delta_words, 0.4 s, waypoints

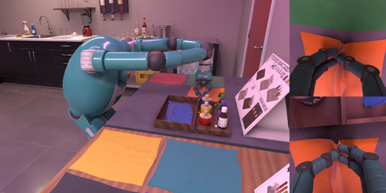R 312 448 1089, -1 100 0, -95 -1 32, 0, tips 0 -6 143, 12 8 145, -12 7 144. L 370 451 1270, -1 100 0, 95 1 -31, 0, tips 0 7 143, 12 -8 145, -12 -8 146. Base. Camera 485, -1 38 92, 100 2 0

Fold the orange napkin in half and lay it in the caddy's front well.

R up 24 near 1t500512494i500489496m500490496 L right 1 up 25t500486493i500511495m500513494 B500500500
